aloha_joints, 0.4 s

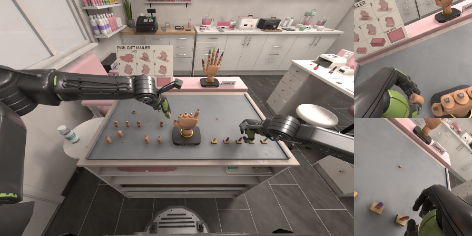R joints 75 79 -89 124 -133 61 -117, 437 -333 62, -1 0 -100, 99 -11 -1, 8, tips 17 30 106, 18 64 108, 6 43 74, -10 40 66, -21 39 60. L joints 107 30 -106 108 68 -64 99, 507 36 157, -5 -27 -96, -99 -13 9, 11, tips 15 -32 124, 24 -59 125, 6 -58 125, -10 -43 56, -22 -42 51. Torso joints 412. Base. Head -1 46. Camera 103 -3 543, 70 -1 -72, -2 -100 0
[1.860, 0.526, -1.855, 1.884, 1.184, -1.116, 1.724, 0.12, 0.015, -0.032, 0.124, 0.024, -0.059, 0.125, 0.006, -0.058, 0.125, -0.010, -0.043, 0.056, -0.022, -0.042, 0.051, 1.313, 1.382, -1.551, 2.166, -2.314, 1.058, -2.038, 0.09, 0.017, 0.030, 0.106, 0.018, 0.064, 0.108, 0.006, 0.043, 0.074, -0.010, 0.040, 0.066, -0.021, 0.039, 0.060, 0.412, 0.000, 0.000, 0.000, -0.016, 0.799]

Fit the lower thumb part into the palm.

[1.901, 0.439, -1.825, 1.903, 1.248, -1.301, 2.048, 0.00, 0.017, -0.051, 0.118, 0.021, -0.046, 0.120, 0.006, -0.050, 0.121, -0.010, -0.043, 0.056, -0.022, -0.042, 0.051, 1.314, 1.382, -1.550, 2.167, -2.312, 1.060, -2.038, 0.09, 0.017, 0.030, 0.106, 0.018, 0.064, 0.108, 0.006, 0.043, 0.074, -0.010, 0.040, 0.067, -0.021, 0.039, 0.059, 0.412, 0.000, 0.000, 0.000, -0.019, 0.799]
